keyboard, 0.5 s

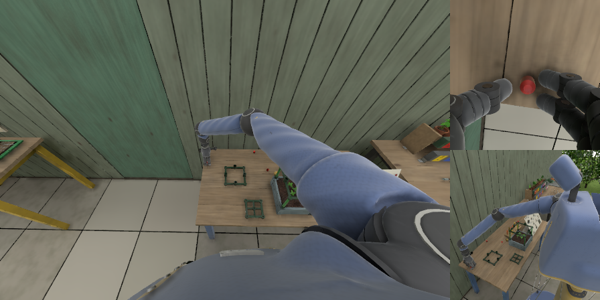R -145 1005 742, 1 100 0, 9 0 -100, 29, tips 0 -26 177, 15 25 178, -15 25 178. Base. Camera 1035, 0 76 65, 100 0 0

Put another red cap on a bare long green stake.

> d1 f5 s1
